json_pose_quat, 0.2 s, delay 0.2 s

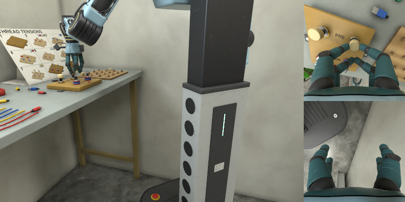R 134 -260 528, 22 -1 -98, 88 -42 20, 112, tips 19 -66 131, 19 66 131, -19 66 131, -19 -66 131. L 418 413 904, -1 0 -100, 89 -45 0, 19, tips 18 17 130, 19 -17 131, -19 -5 127, -19 6 127. Base. Camera -653 503 1076, 86 -40 -31, -42 -91 -1
{"right": {"position": [0.134, -0.260, 0.528], "rotation": [0.064, 0.839, 0.534, 0.089], "gripper": 0.112, "thumb": [0.019, -0.066, 0.131], "index": [0.019, 0.066, 0.131], "middle": [-0.019, 0.066, 0.131], "ring": [-0.019, -0.066, 0.131]}, "left": {"position": [0.418, 0.413, 0.904], "rotation": [0.001, -0.851, -0.525, 0.002], "gripper": 0.019, "thumb": [0.018, 0.017, 0.130], "index": [0.019, -0.017, 0.131], "middle": [-0.019, -0.005, 0.127], "ring": [-0.019, 0.006, 0.127]}, "base": [0.000, 0.000, 0.000]}

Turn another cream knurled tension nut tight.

{"right": {"rotation": [0.065, 0.839, 0.534, 0.090]}, "left": {"position": [0.408, 0.429, 0.904], "rotation": [0.000, -0.999, -0.048, 0.000], "gripper": 0.003, "thumb": [0.018, -0.008, 0.117], "index": [0.019, 0.022, 0.106], "middle": [-0.019, 0.022, 0.108], "ring": [-0.019, -0.021, 0.108]}}
